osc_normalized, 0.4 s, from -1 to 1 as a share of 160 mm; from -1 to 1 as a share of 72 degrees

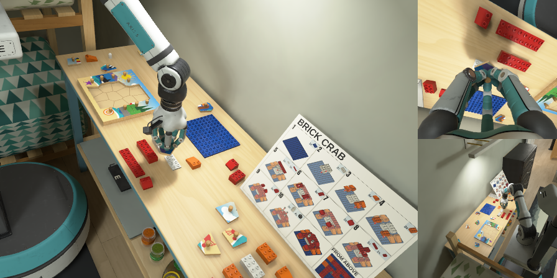R 468 -461 96, 0 -1 -100, 52 85 0, 8, tips 0 -10 147, 11 -2 148, 7 10 147, -8 11 147, -11 -3 147. Base. Camera 71 -1067 792, 51 55 -67, 81 -56 16

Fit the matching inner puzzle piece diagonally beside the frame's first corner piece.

[0.010, 0.668, 0.013, -0.003, 0.002, -0.510, 1.00, 0.000, 0.000, 0.000, 0.000, 0.000, 0.000, 0.000, 0.000, 0.000, 0.000, 0.000, 0.000, 0.000, 0.000, 0.000, 0.000, 0.000, 0.000]
